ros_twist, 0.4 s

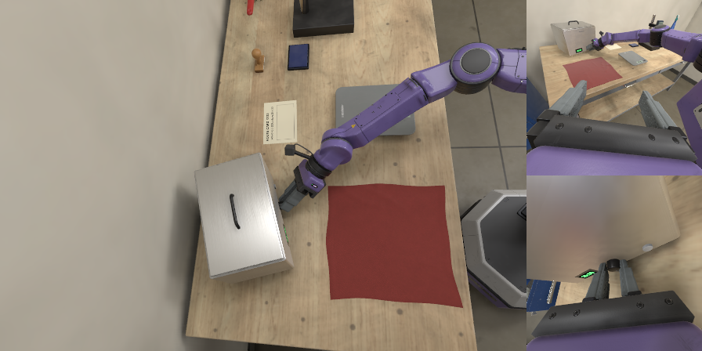R 687 -627 36, 85 -7 -51, -39 -73 -56, 23. L 351 -10 251, 17 -93 -32, -98 -16 -8, 94. Camera 776 -347 937, -10 -39 -92, -74 64 -19

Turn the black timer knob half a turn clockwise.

right_twist: {linear: {x: -0.001, y: -0.001, z: -0.001}, angular: {x: 0.30, y: -0.18, z: -0.01}}
right_gripper: {position: 0.014}
left_twist: {linear: {x: 0.000, y: 0.000, z: 0.000}, angular: {x: 0.00, y: 0.00, z: 0.00}}
left_gripper: {position: 0.094}
